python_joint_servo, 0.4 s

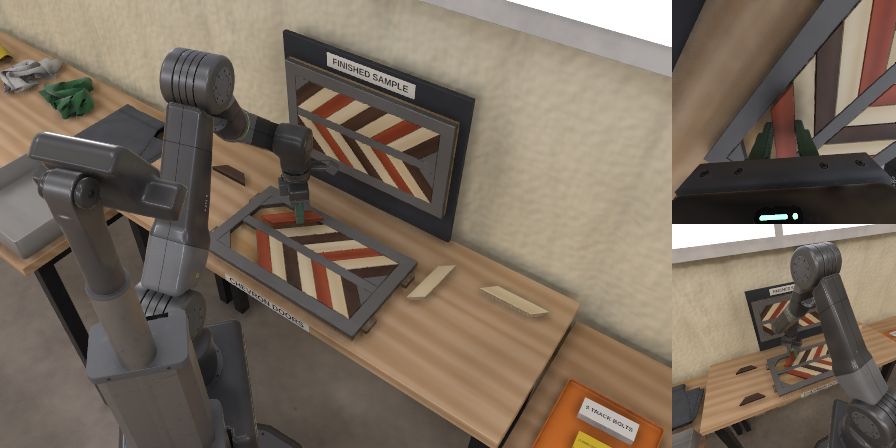R joints 33 41 92 0 48 61, 427 -312 52, 0 0 -100, -100 7 0, 30. Torso joints 478. Base. Camera -690 -170 1124, 70 -15 -70, -21 -98 -1
arm.servo_j([0.569, 0.713, 1.598, 0.001, 0.830, 1.072])
arm.gripper.move(0.030)
torso.move(0.478)
base.move(0.000, 0.000, 0.000)

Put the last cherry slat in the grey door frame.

arm.servo_j([0.568, 0.719, 1.599, 0.001, 0.825, 1.081])
arm.gripper.move(0.020)
